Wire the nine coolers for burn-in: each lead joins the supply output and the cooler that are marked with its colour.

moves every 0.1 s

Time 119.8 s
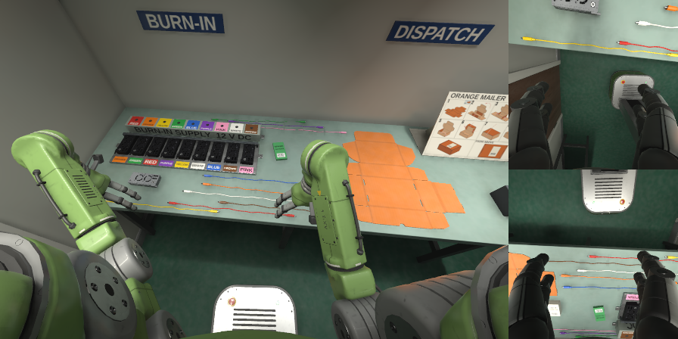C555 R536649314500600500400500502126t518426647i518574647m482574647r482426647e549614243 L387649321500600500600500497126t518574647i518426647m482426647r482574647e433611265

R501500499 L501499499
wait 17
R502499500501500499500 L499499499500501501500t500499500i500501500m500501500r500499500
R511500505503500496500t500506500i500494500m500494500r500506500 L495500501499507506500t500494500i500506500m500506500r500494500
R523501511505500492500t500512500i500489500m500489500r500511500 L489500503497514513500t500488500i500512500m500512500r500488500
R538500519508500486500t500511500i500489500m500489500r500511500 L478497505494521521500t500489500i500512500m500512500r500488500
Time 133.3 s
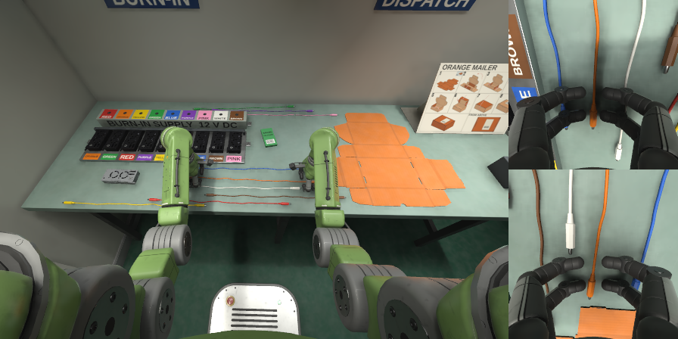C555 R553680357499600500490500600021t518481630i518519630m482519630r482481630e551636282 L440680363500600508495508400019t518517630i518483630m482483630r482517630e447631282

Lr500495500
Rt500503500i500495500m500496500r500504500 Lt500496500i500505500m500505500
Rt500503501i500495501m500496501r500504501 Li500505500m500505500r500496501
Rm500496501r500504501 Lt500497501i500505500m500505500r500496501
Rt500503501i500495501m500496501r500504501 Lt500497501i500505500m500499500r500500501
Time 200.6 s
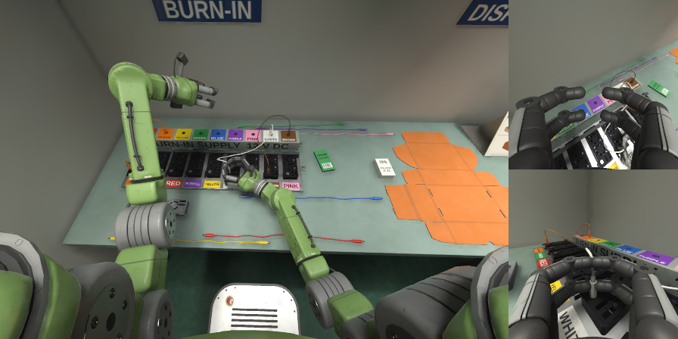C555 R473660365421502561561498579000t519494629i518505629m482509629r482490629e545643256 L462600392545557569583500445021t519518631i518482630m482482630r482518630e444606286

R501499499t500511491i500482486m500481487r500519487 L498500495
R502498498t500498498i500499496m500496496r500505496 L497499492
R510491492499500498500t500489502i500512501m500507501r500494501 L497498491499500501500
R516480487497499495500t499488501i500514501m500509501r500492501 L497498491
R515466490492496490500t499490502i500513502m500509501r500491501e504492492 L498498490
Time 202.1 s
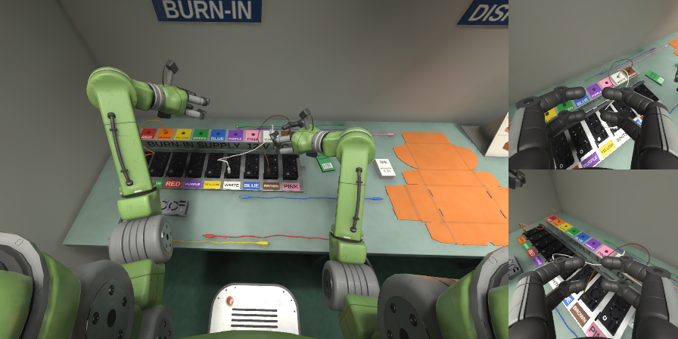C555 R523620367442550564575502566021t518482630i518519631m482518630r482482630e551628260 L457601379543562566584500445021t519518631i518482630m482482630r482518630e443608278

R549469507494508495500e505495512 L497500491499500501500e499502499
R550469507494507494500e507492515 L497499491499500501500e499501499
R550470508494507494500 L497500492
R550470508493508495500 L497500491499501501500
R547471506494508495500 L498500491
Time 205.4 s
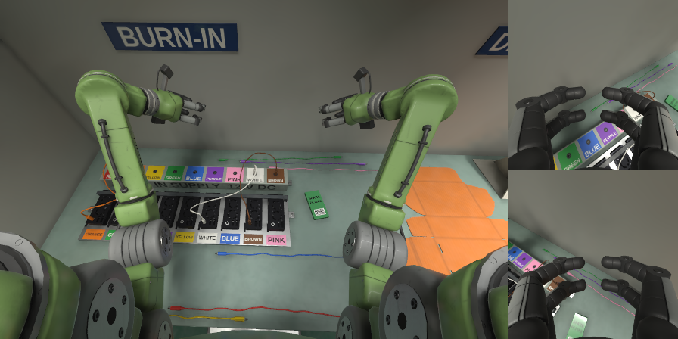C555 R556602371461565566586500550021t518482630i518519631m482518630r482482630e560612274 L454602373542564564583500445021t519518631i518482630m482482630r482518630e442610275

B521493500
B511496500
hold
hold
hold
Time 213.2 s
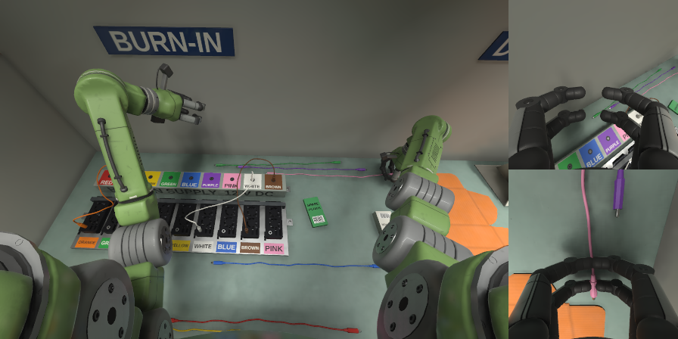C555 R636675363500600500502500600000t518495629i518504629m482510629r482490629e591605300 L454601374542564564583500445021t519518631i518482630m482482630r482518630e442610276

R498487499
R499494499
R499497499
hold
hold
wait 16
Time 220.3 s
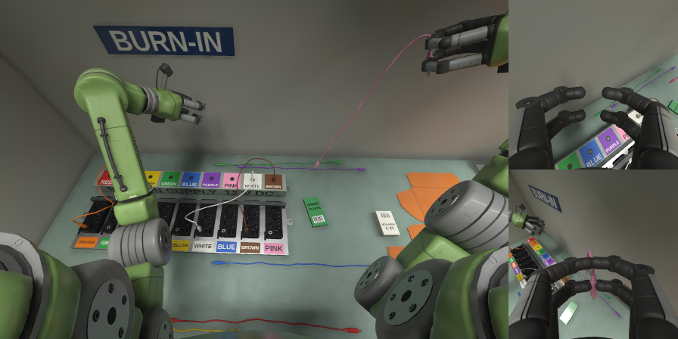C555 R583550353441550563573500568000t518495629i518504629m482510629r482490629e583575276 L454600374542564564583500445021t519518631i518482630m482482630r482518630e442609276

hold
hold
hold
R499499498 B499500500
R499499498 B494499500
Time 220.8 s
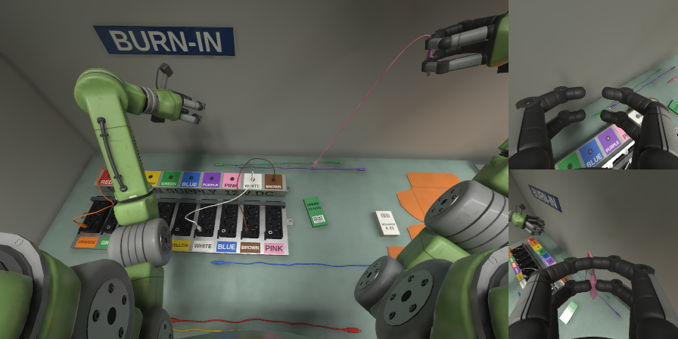C555 R583550353441550563573500568000t518495629i518504629m482510629r482490629e583575276 L455600374542564564583500445021t519518631i518482630m482482630r482518630e442609276

B485498500
B474496500
B464495500
B455494501
B447493501
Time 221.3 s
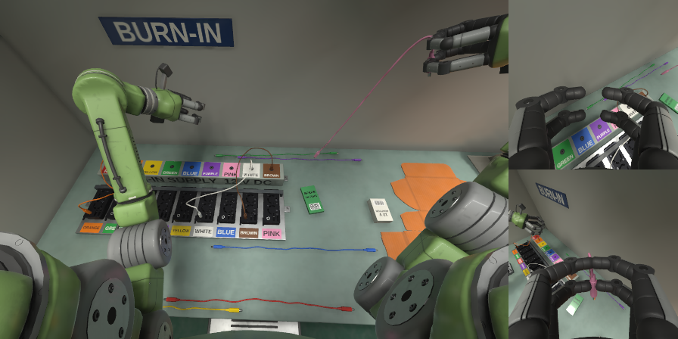C555 R583550352441550563573500568000t518495629i518504629m482510629r482490629e583575274 L454600373542564564583500445021t519518631i518482630m482482630r482518630e442609275

B441492500
B438492500
B436491501
B435491501
B435491501
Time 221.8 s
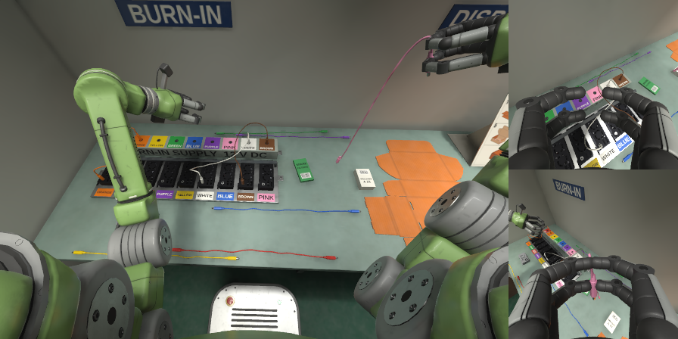C555 R583550353441550563573500568000t518495629i518504629m482510629r482490629e583575276 L455600374542564564583500445021t519518631i518482630m482482630r482518630e442609276

B437491500
B441492500
B447493500
B455494501
B464495501
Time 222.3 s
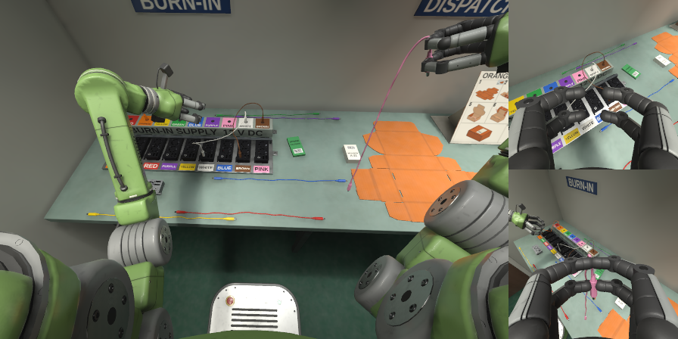C555 R583550354441550563573500568000t518495629i518504629m482510629r482490629e583575278 L454600375542564564583500445021t519518631i518482630m482482630r482518630e442609278

B473496500
B482497500
B492499500
hold
hold
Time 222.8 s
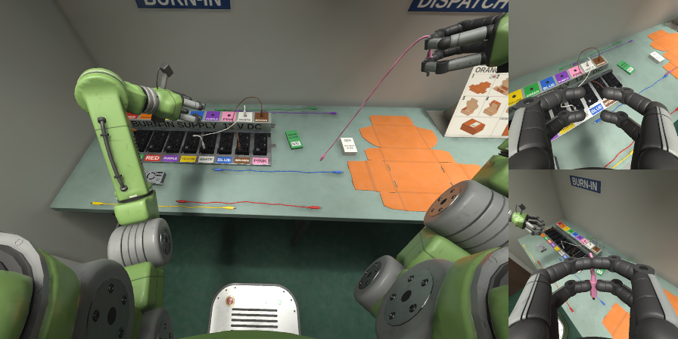C555 R583550354441550563573500568000t518495629i518504629m482510629r482490629e583575277 L454600375542564564583500445021t519518631i518482630m482482630r482518630e442609278

hold
hold
hold
hold
hold
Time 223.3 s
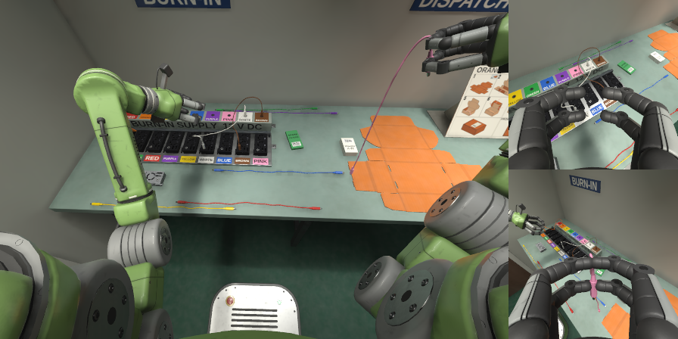C555 R583550353441550563573500568000t518495629i518504629m482510629r482490629e583575276 L454600374542564564583500445021t519518631i518482630m482482630r482518630e442609276

hold
hold
hold
hold
R487499497500499500500 L490504496499503503500
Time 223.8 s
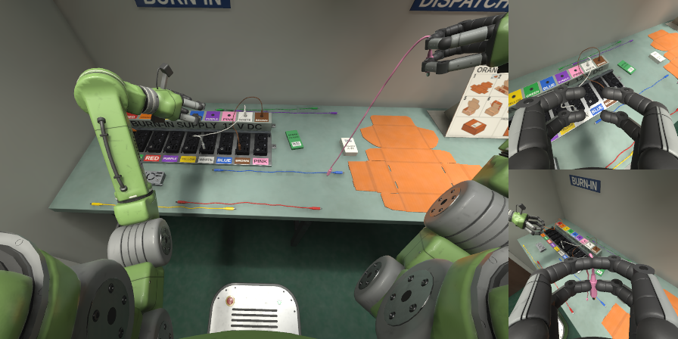C555 R583550353441550563573500568000t518495629i518504629m482510629r482490629e583575276 L455600374542564564583500445021t519518631i518482630m482482630r482518630e442609276

R472500498500498500500t500517487r500526480 L478511494497507506500
R455500500500497499500 L465518492495512509500
R442501500499496499500 L455524491493515512500
R436501499499495499500 L450527490493516514500
R436501499500494499500 L451527489493517515500
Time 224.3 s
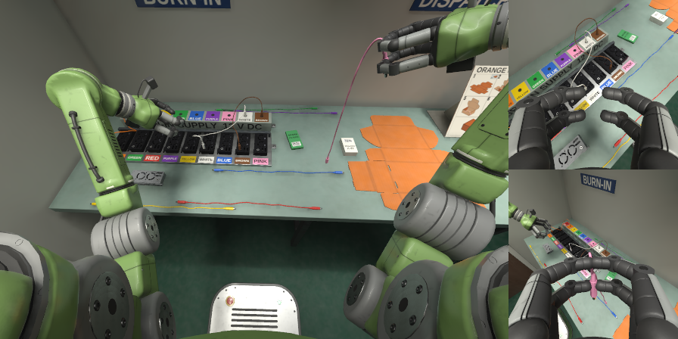C555 R558551353438551559569500572000t518495629i518504629m482510629r482490629e574583280 L435612370542577547568508427021t519518631i518482630m482482630r482518630e435605280

R437501499500494499500 L452526488492517515500
R438501498499495499500 L452526488492516515500
R439501498499495500500 L452527488493516515500
R439502499500495500500 L452527488493516515500
R438502499500495499500e471512529 L451527488493516515500e487485508
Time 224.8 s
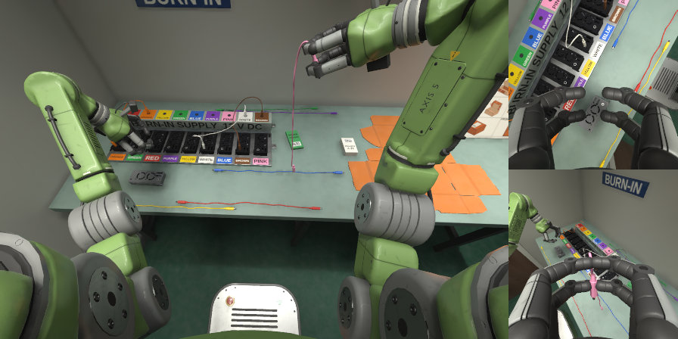C555 R523552353433553553562500579000t518495629i518504629m482510629r482490629e558587285 L409627363530592524538511408021t519518631i518482630m482482630r482518630e425600287

R438501499499495499500 L452527488493516515500e489486507
R439501500499495500500 L452527488493517516500
R439501499500495500500 L451526487493517516500
R439501498500495500500i500473477 L451527486493516516500
R439501498500495500500 L455525488494515515500
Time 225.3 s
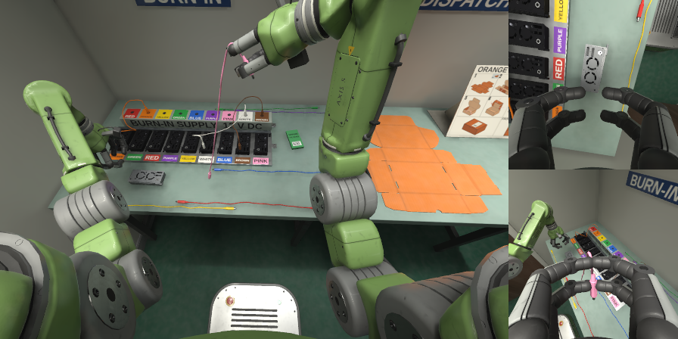C555 R489553353430555545554500584000t518495630i518505630m482510629r482490629e539588294 L381642356509600504505503400021t519518631i518482630m482482630r482518630e418599291

R439501498500495499500e462498508 L473515493496509510500e495511505
R440501499500495499500e478499505 L492504497e499505502
R441501500500495500500
R441502499500496500500
R441505499500495499500
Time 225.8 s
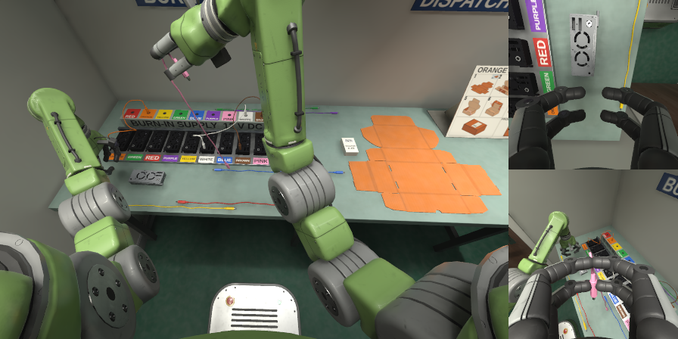C555 R455554353427557538546500589000t518495630i518505630m482510629r482490629e520585295 L374646354500600500496500400021t519518631i518482630m482482630r482518630e417603293

R448511499499494497500
R479525499498494493500
R514538499498494491500
R538540499498495490500
R547537498498496490500
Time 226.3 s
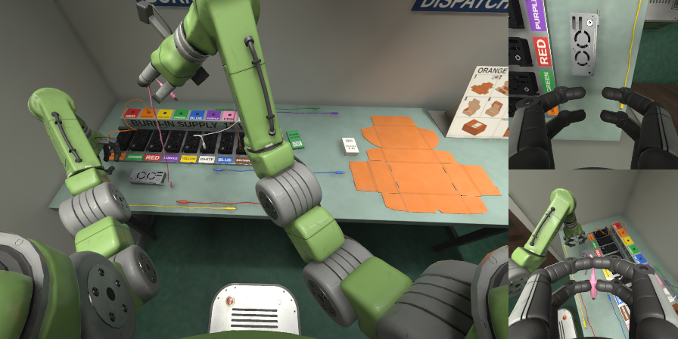C555 R449569352432568528536498593000t518495630i518505630m482510629r482490629e518587294 L374647354500600500497500400021t519518631i518482630m482482630r482518630e418603292

R547535498498496490500
R543533499498496491500
R526521499498498494500
R510507499
hold
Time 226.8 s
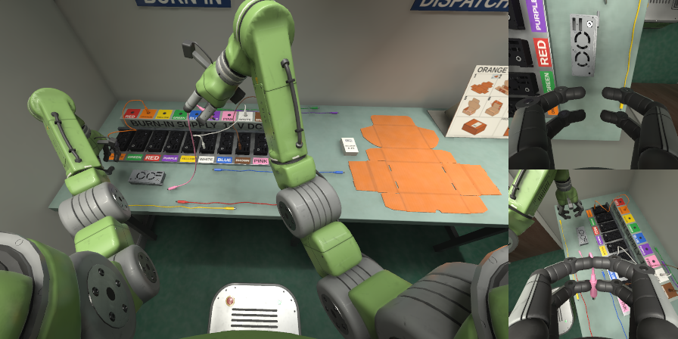C555 R465583352439576523532496595000t518495630i518505630m482510629r482490629e526593290 L373646354500600500497500400021t519518631i518482630m482482630r482518630e416603293

hold
hold
hold
R503499499
R504499500 L502498499
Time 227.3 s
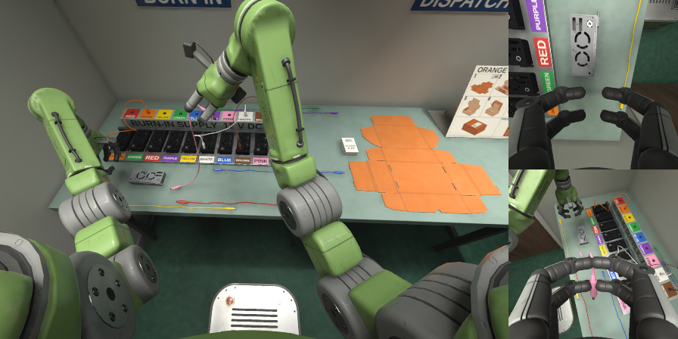C555 R466583352440576523532496595000t518495630i518505630m482510629r482490629e526592291 L374646354500600500497500400021t519518631i518482630m482482630r482518630e417603293

hold
hold
hold
R520515498499498496500
R539530497498497492500
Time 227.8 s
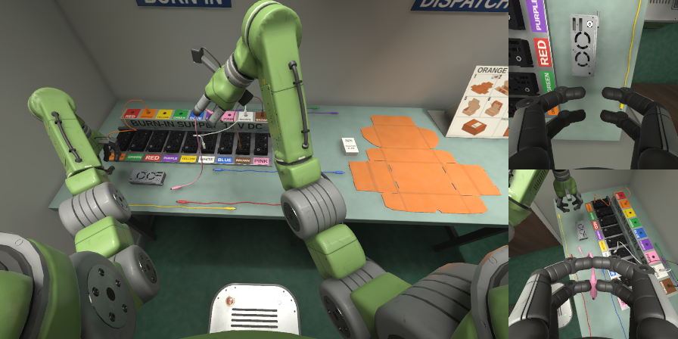C555 R472588352443579521530496595000t518495630i518505630m482510629r482490629e528593290 L374646354500600500497500400021t519518631i518482630m482482630r482518630e417603293

R547535497498496491500
R547536497498496490500 L503498499
R546537497498496490500 L509501499
R546536497497496490500 L517503498
R546536498497497490500 L528505498
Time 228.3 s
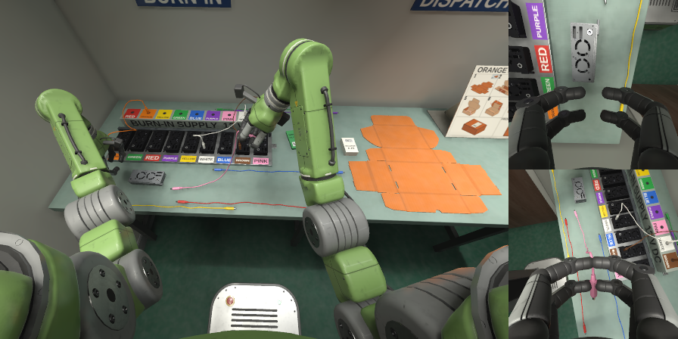C555 R497608351456589514522495597000t518495630i518505630m482510629r482490629e539599283 L379647354500600500497500400021t519518631i518482630m482482630r482518630e419604292

R546536498498497490500 L538508498
R546536497498496490500 L542509497
R546536497498496489500 L542508497
R545536497498497489500 L541508498
R544536497497497490500 L540509498
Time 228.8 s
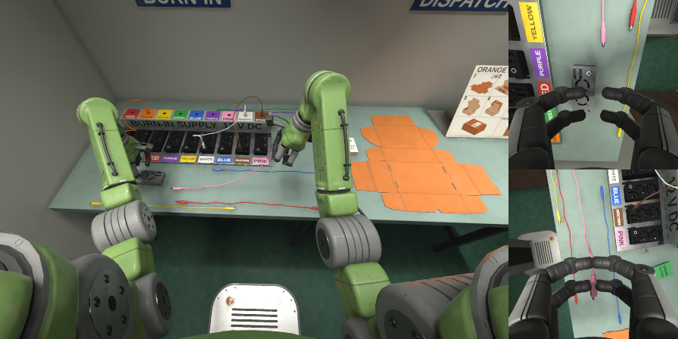C555 R521628350472596508515496599000t518495630i518505630m482510629r482490629e545605277 L401652353499600500497500400021t519518631i518482630m482482630r482518630e431609286

R544536497497497490500e505505499 L540509498e518510492
R545536498498496490500e509510494 L541509498
R545535497499496490500e508513495 L541509497
R545535497498497490500e508512495 L541508497
R545535497498497490500e507509495 L541508498
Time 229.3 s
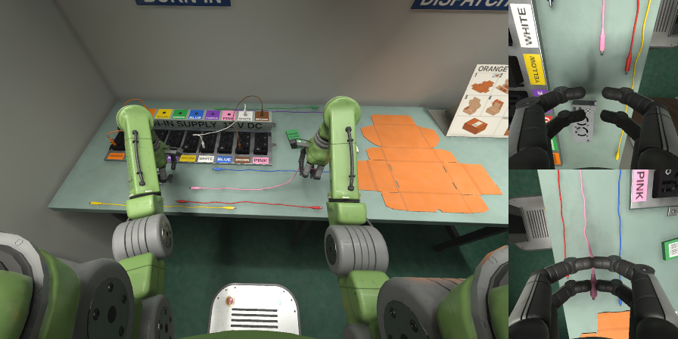C555 R546647348489599502508499600000t518495630i518505630m482510629r482490629e550609274 L423657353499600500497500400021t519518631i518482630m482482630r482518630e441613280

R545535497499497491500e507512497 L541509498e508501497
R543533497499497492500e504508498 L540510497e513504494
R541528498499498494500 L539509497
R535522498500499496500 L531507498
R527516498 L522504499
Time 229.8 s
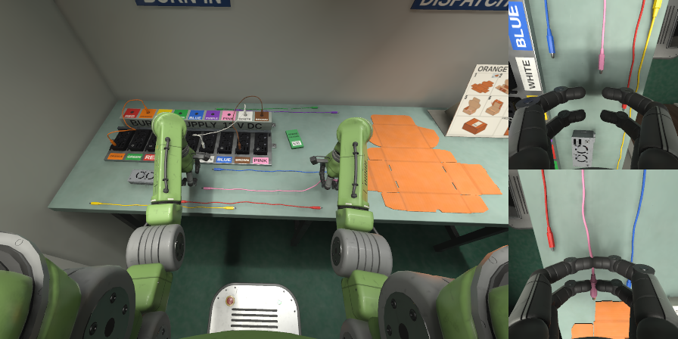C555 R568663347500600499504501600000t518495630i518505630m482510629r482490629e554615273 L442662352499600500497500400021t519518631i518482630m482482630r482518630e447616277

R517509499 L513502499
R509504500 L506501499
R504501499 L502501499
L501500499
hold
hold
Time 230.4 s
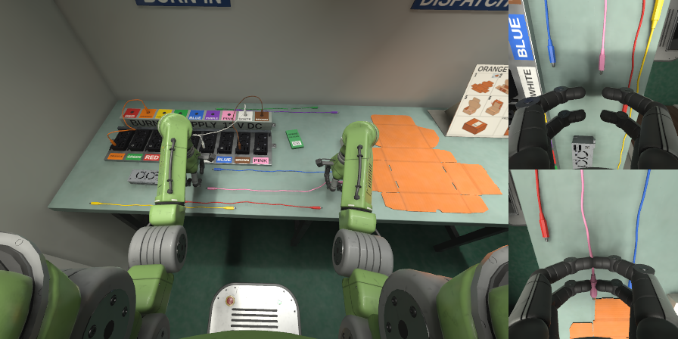C555 R572665347500600500504500600000t518495630i518505630m482510629r482490629e556617273 L445662352500600500497500400021t519518631i518482630m482482630r482518630e449616276

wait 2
R499500499
R498500499 L498500499
R498500499
hold
R499499499
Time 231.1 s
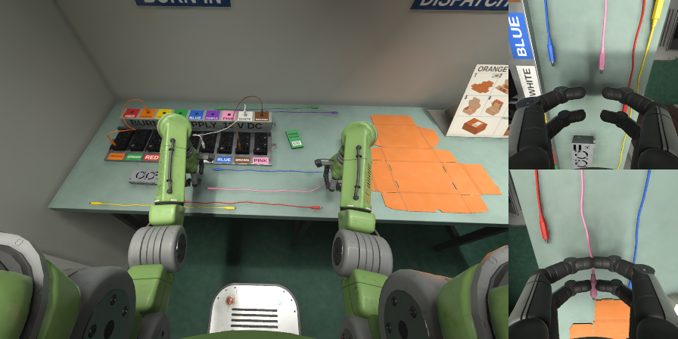C555 R571666347500600500504500600000t518495630i518505630m482510629r482490629e556617273 L445663352500600500497500400021t519518631i518482630m482482630r482518630e449616276

hold
hold
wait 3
L511503497
L524507494
L539511492
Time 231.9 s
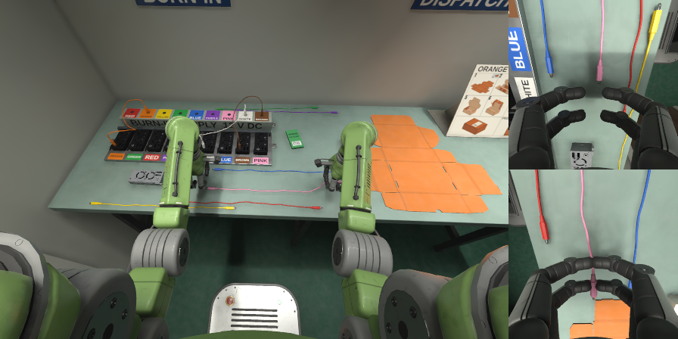C555 R571665347500600500504500600000t518495630i518505630m482510629r482490629e556617273 L452665350500600500497500400021t519518631i518482630m482482630r482518630e450617275

L548514491
L536517492
L517517494500501499500
L503513497
L498508499
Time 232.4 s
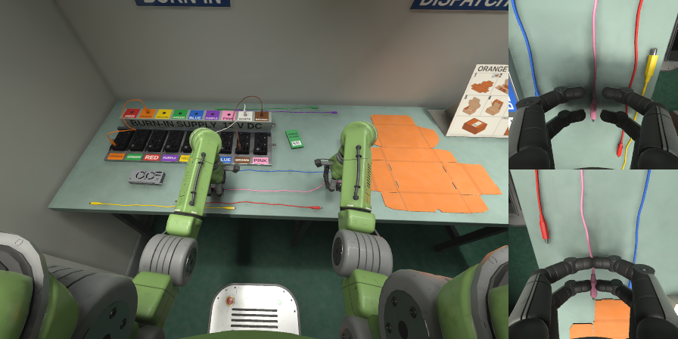C555 R571665347500600500504500600000t518495630i518505630m482510629r482490629e555617273 L465673348500600500496500400021t519518631i518482630m482482630r482518630e454620272

L497503499
L498501499
hold
hold
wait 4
L500500499
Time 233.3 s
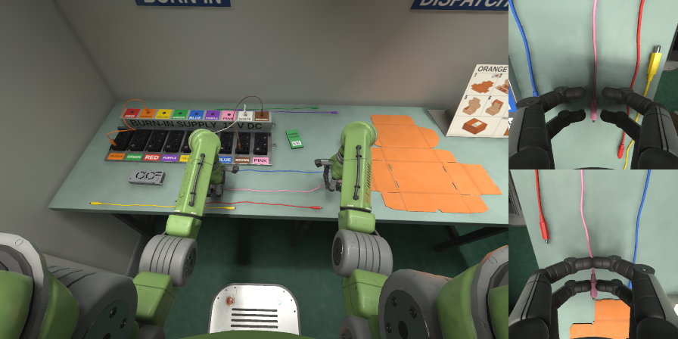C555 R571665347500600500504500600000t518495630i518505630m482510629r482490629e556617273 L464674348500600500496500400021t519518631i518482630m482482630r482518630e454620272

L500503498500499501500
L500506498
L500509499
L500509499
L500507499
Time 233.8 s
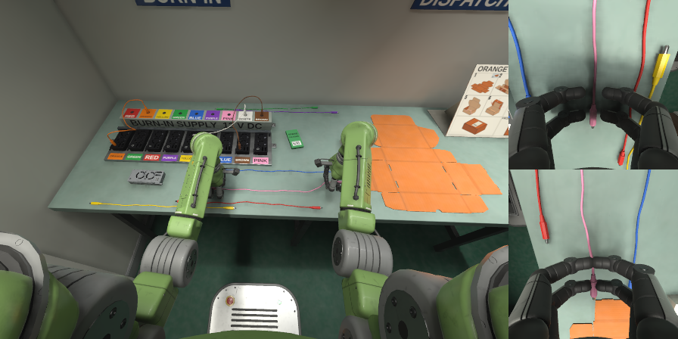C555 R571665347500600500504500600000t518495630i518505630m482510629r482490629e555617273 L464677348499600500497500400021t519518631i518482630m482482630r482518630e454622272

L500503499
L500501499
hold
Lt500498500i500502500m500502500r500498500
Lt500496500i500505500m500505500r500495500
hold
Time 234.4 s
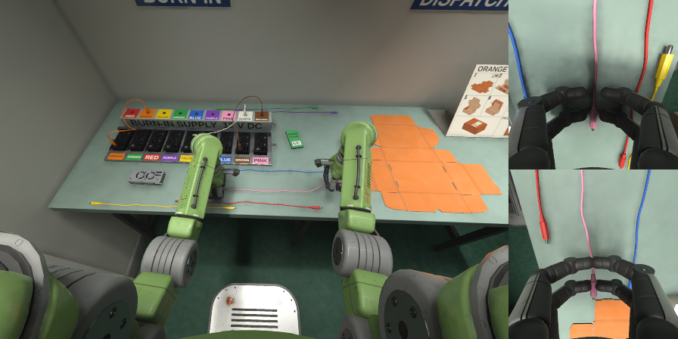C555 R571665347500600500504500600000t518495630i518505630m482510629r482490629e555617273 L464678348500600500497500400015t519516630i518485630m482485630r482516630e454622272

Lt500496500i500504500m500505500r500496500
Li500504500m500504500r500496500
Lt500497501i500504501m500504501r500496501
Lt500497501i500504501m500504501r500496501
Lt500497500i500504500m500499500r500501500
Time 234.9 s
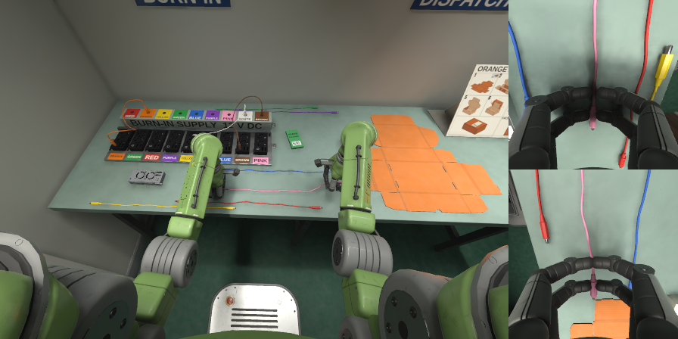C555 R571665347500600500504500600000t518495630i518505630m482510629r482490629e555617273 L464678348499600500497500400006t519511631i518490631m482489631r482512631e454622272

Lt500496500i500505500
Lt500496500i500505500
Lt500496500i500505500
Lt500496500i500505500
Lt500500499i500503499
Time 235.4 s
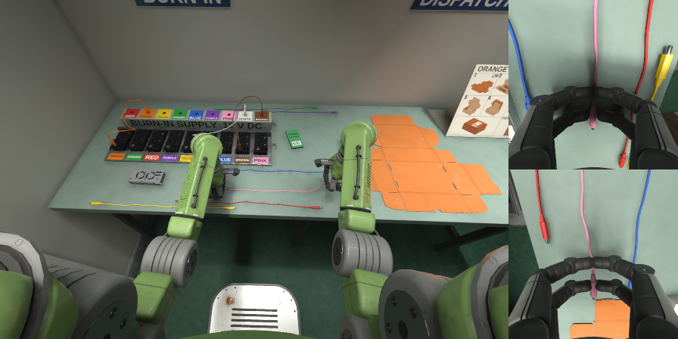C555 R571665347500600500504500600000t518495630i518505630m482510629r482490629e555617273 L464678348500600500497500400000t519508631i518493632m482487631r482513630e454622272

Lt500493495i500512492m500511494r500489494
Lt500486489i500522483m500521486r500479486
Lt500481485i500528476m500527479r500473479
Li500527477m500525481r500475481
L500496498
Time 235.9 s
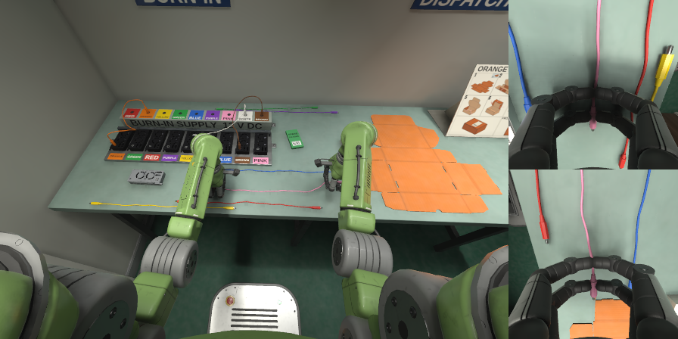C555 R571665347500600500504500600000t518495630i518505630m482510629r482490629e555617273 L464678348500600500497500400000t519507630i518495630m482490629r482510629e454622272

L501491498
Re500499501 L502485499e501498502
L502483499
L502488500
L501494500
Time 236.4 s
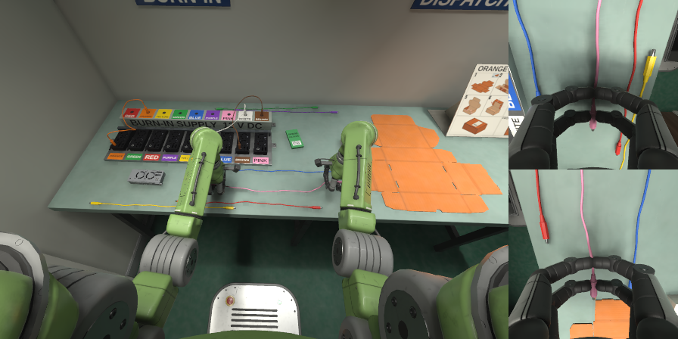C555 R571665347500600500504500600000t518495630i518505630m482510629r482490629e555616273 L465671348499600500497500400000t519507630i518495630m482490629r482510629e454620272

hold
hold
hold
hold
R498488503502504503500 L498488502502496497500
R496476507504508507500 L496474507504492493500
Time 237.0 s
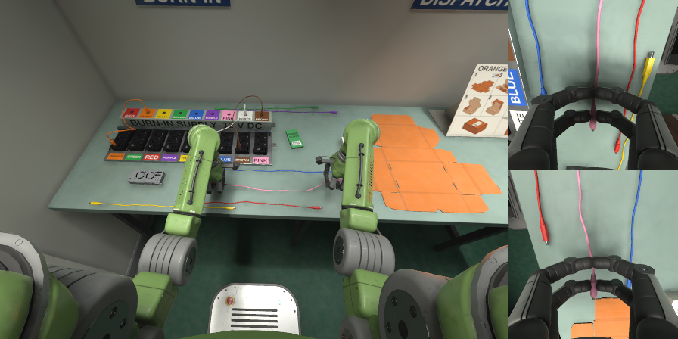C555 R571662349497600502508498600000t518495630i518505630m482510629r482490629e556615273 L465668349503600502501502400000t519507630i518495630m482490629r482510629e454619272

R493461511507513511500 L494458513506487488500
R491451514509517514500 L492447516508483485500
R490446515509519515500e507483506 L491441518508481484500
R490445515509519516500e508491506 L491441518508481483500e490485507
R491445516510519516500e508493506 L491441518509481483500e489493510
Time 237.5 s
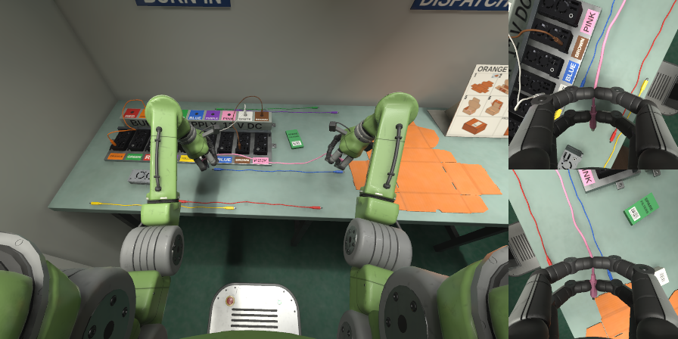C555 R565634358475594523542489590000t518495630i518505630m482510629r482490629e559606275 L461638359527594521535511407000t519507630i518495630m482490629r482510629e449609274

R492447516510519516500e507495506 L491443517508481484500
R491445515510519516500 L491440518508481484500
R491445514509519516500 L491441517509482484500
R491447513509519516500 L490442515509481484500
R492447513510519516500 L490443515509481483500
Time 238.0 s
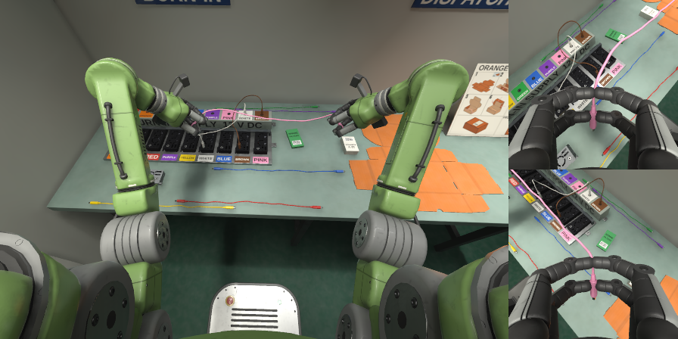C555 R560604367462578550574492567000t518495630i518505630m482510629r482490629e562599276 L457605370541577548569508428000t519507630i518495630m482490629r482510629e444601277

R492446514511519516500 L490442516509481483500
R492450513510518515500e500496500 L491447515508482485500e489511524
R495469507506511510500 L494467509506489491500
L498489503
hold
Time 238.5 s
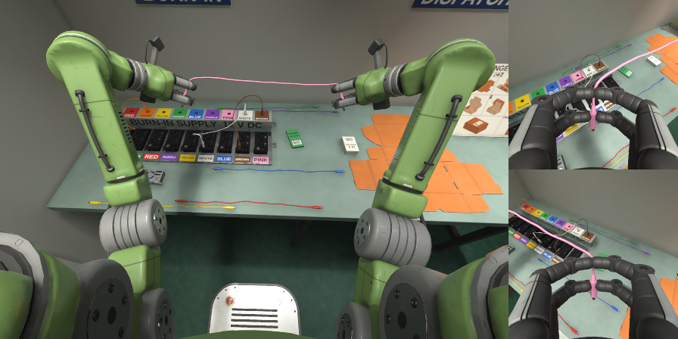C555 R558587372462565566587500550000t518495630i518505630m482510629r482490629e562597276 L454587375543565563583501444000t519507630i518495630m482490629r482510629e440601283

hold
R500499498
L500500498500500499500
B501501500
B504507500
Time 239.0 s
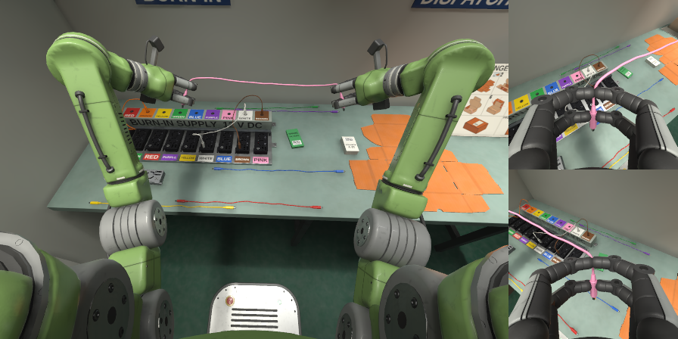C555 R557587372462564566587500550000t518495630i518505630m482510629r482490629e561597276 L454586375543564564583500444000t519507630i518495630m482490629r482510629e440602284

B510516500
B516526500
B522536500
B527544500
B531549501
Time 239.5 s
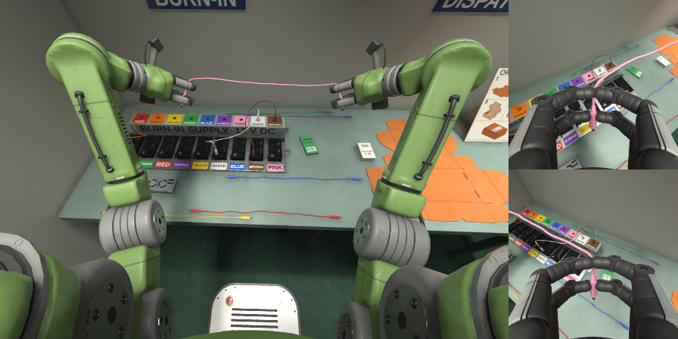C555 R557587372462564566587500550000t518495630i518505630m482510629r482490629e563597275 L453587376543564564583500444000t519507630i518495630m482490629r482510629e442602282

B533552501
B534554500
B533554500
B532551501
B530547501
